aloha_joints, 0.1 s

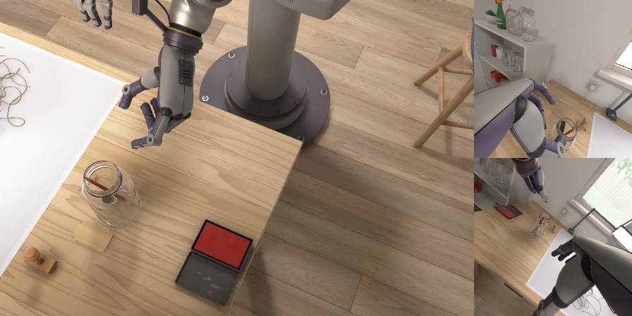R joints -32 30 106 -53 26 49, 546 0 241, 0 0 -100, 93 38 0, 106, tips 16 -12 136, 28 115 137, 6 116 138, -18 116 134. L joints -2 36 71 114 -33 -57, 728 260 271, 66 -34 -67, -39 -92 9, 36, tips 17 -11 129, 26 -91 130, 5 -36 99, -11 -31 88. Camera 920 664 987, -33 -29 -90, -68 73 1
[-0.040, 0.622, 1.243, 1.996, -0.569, -0.995, 0.34, 0.017, -0.011, 0.129, 0.026, -0.091, 0.130, 0.005, -0.036, 0.099, -0.011, -0.031, 0.088, -0.561, 0.525, 1.845, -0.922, 0.450, 0.848, 1.00, 0.016, -0.012, 0.136, 0.028, 0.115, 0.137, 0.006, 0.116, 0.138, -0.018, 0.116, 0.134]

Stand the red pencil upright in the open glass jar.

done
